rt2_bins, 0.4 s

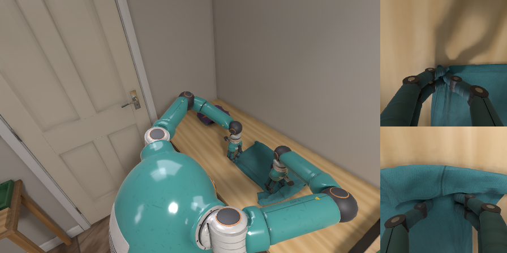R 507 -81 778, 0 0 -100, -99 12 0, 36, tips 0 -27 146, 12 26 147, -12 26 146. L 483 186 778, 1 0 -100, 100 1 1, 0, tips 0 8 145, 12 -4 146, -12 -4 146. Base. Camera -89 -435 1654, 36 72 -59, 84 -52 -12

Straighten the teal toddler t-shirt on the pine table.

0 127 110 128 128 128 128 183 128 129 128 128 128 128 128 128 129 128 128 128 128 128 128 255 128 128 128 128 128 128 128 128 128 128 128 128
